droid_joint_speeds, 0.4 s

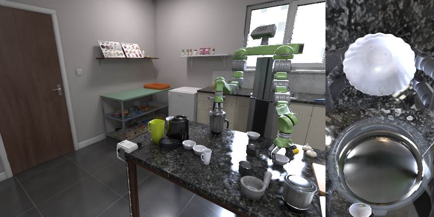R joints -22 4 58 53 116 152 -98, 520 -23 196, 0 0 -100, -57 -82 0, 126, tips 18 -77 145, 18 80 143, -18 80 143, -18 -78 144. L joints 36 28 24 33 149 103 -94, 520 509 33, 1 -1 -100, 89 -45 1, 75, tips 18 48 147, 18 -44 147, -18 -44 147, -18 44 147. Torso joints 744. Base. Camera 1585 983 628, -45 -85 -27, -88 47 -1

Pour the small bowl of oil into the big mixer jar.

[0.00, 0.00, 0.00, 0.00, 0.00, 0.00, 0.00, 0.00, 0.000, 0.000, 0.000, 0.000, 0.000, -0.002, 0.000, 0.000, -0.002, 0.000, 0.000, -0.002, 0.00, 0.00, 0.00, 0.00, 0.00, 0.00, 0.00, 0.40, -0.001, 0.031, 0.000, -0.003, -0.050, 0.005, -0.003, -0.050, 0.005, -0.003, 0.047, 0.003, 0.000, 0.000, 0.000, 0.000]
